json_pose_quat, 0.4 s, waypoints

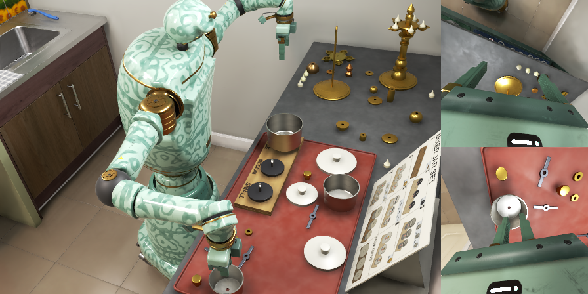R 383 -596 99, -1 9 -100, -3 100 9, 22. L 385 384 188, 0 0 -100, 0 100 0, 110. Base. Camera 628 -1250 1061, -25 73 -63, 96 25 -9
{"right": {"position": [0.383, -0.596, 0.099], "rotation": [0.007, 0.014, -0.999, -0.046], "gripper": 0.022}, "left": {"position": [0.385, 0.384, 0.188], "rotation": [0.001, 0.001, -1.000, 0.001], "gripper": 0.110}, "base": [0.000, 0.000, 0.000]}

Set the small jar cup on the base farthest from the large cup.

{"right": {"position": [0.379, -0.646, 0.085], "rotation": [0.005, 0.014, -0.999, -0.049]}}
